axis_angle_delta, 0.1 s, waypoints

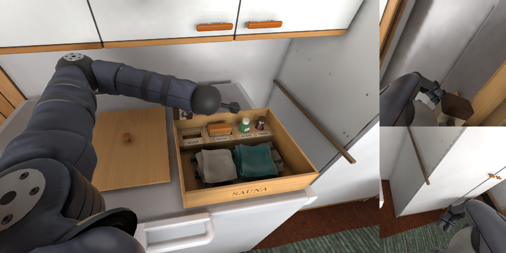R 436 -295 234, 0 0 -100, 100 0 0, 32, tips 15 23 124, 24 70 125, 6 71 125, -10 40 66, -21 39 60. L 487 357 151, -2 45 -90, -75 -60 -28, 24, tips 15 -25 124, 23 -63 125, 6 -65 125, -10 -42 56, -22 -42 51. Base. Head 37 45. Camera 116 50 544, 57 42 -71, 60 -80 0

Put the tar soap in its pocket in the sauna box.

right position: 0.0 -0.2 -0.1; rotation: 0.20 -0.46 0.87 0.4; gripper: 3.4; thumb: 0.0 0.0 0.0; index: 0.0 0.0 0.0; middle: 0.0 0.0 0.0; ring: 0.0 0.0 0.0; little: 0.0 0.0 0.0
left position: -0.2 -4.3 -2.9; rotation: -0.21 0.33 0.92 0.8; gripper: 1.0; thumb: 0.2 -1.8 -0.5; index: -0.1 1.0 -0.3; middle: 0.0 0.7 -0.3; ring: 0.0 -0.1 0.0; little: 0.0 0.0 0.0
base: 0.0 0.0 0.0
head: -0.5 0.0
